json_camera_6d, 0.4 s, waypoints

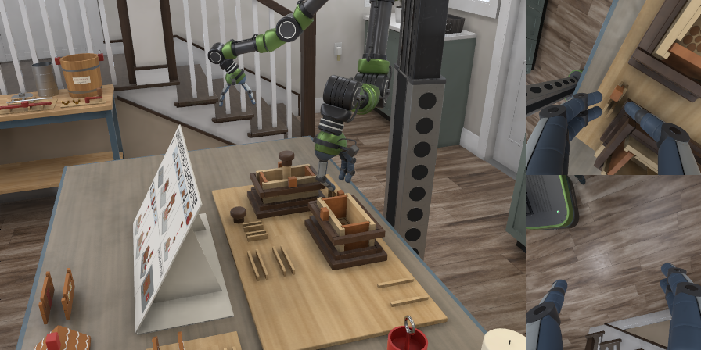R -117 -333 2308, 4 90 44, -100 5 0, 126, tips 0 -75 146, 12 74 147, -12 74 147. L 196 16 1326, 25 81 54, -75 51 -42, 31, tips 0 25 145, 12 -24 147, -12 -23 147. Base. Camera 699, -4 -90 -44
{"right": {"position": [-0.117, -0.333, 2.308], "rotation": [0.024, 0.441, -0.897, -0.999, 0.046, -0.005], "gripper": 0.126, "thumb": [0.000, -0.075, 0.146], "index": [0.012, 0.074, 0.147], "middle": [-0.012, 0.074, 0.147]}, "left": {"position": [0.196, 0.016, 1.326], "rotation": [0.612, 0.295, -0.734, -0.749, 0.514, -0.418], "gripper": 0.031, "thumb": [0.000, 0.025, 0.145], "index": [0.012, -0.024, 0.147], "middle": [-0.012, -0.023, 0.147]}, "base": [0.000, 0.000, 0.000]}

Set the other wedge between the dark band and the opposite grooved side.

{"right": {"position": [-0.117, -0.332, 2.308], "rotation": [0.024, 0.441, -0.897, -0.999, 0.046, -0.005], "gripper": 0.126, "thumb": [0.000, -0.075, 0.146], "index": [0.012, 0.074, 0.147], "middle": [-0.012, 0.074, 0.147]}, "left": {"position": [0.196, 0.041, 1.338], "rotation": [0.637, 0.293, -0.713, -0.730, 0.524, -0.438], "gripper": 0.031, "thumb": [0.000, 0.025, 0.145], "index": [0.012, -0.023, 0.146], "middle": [-0.012, -0.023, 0.147]}, "base": [0.000, 0.000, 0.000]}
